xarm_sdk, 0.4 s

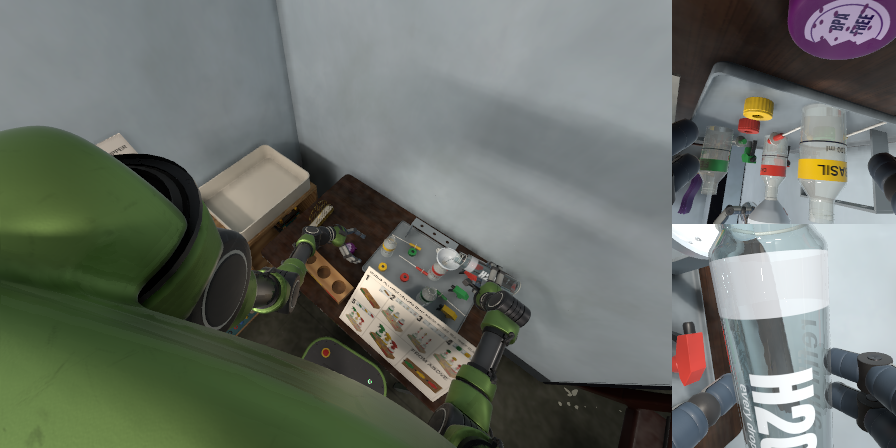R 617 -269 210, 91 3 -42, 42 -10 90, 49, tips 0 -33 145, 12 32 146, -12 32 146. L 541 178 83, 21 -79 -57, 97 26 0, 104, tips 0 61 146, 12 -60 147, -12 -60 147. Base. Camera 93 34 1043, 45 26 -86, 50 -87 0
right.set_servo_cartesian([616.6, -269.4, 209.9, 115.0, -5.9, 89.1])
right.set_gripper_position(327)
right.move_thumb(0.0, -33.4, 144.8)
right.move_index(11.5, 32.2, 146.1)
right.move_middle(-11.5, 32.3, 146.3)
left.set_servo_cartesian([541.1, 178.0, 83.4, -179.7, 55.0, 105.4])
left.set_gripper_position(700)
left.move_thumb(0.0, 61.3, 145.6)
left.move_index(11.5, -59.6, 146.9)
left.move_middle(-11.5, -59.7, 147.0)
base.move(0.0, 0.0, 0.0)

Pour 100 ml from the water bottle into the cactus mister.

right.set_servo_cartesian([616.4, -269.3, 210.3, 115.0, -5.8, 89.1])
right.set_gripper_position(229)
right.move_thumb(0.0, -3.7, 134.9)
right.move_index(11.5, 10.9, 140.1)
right.move_middle(-11.5, 9.2, 140.2)
left.set_servo_cartesian([541.0, 177.9, 83.4, -179.8, 55.0, 105.3])
left.set_gripper_position(705)
left.move_thumb(0.0, 61.7, 145.5)
left.move_index(11.5, -60.0, 146.8)
left.move_middle(-11.5, -60.0, 146.9)
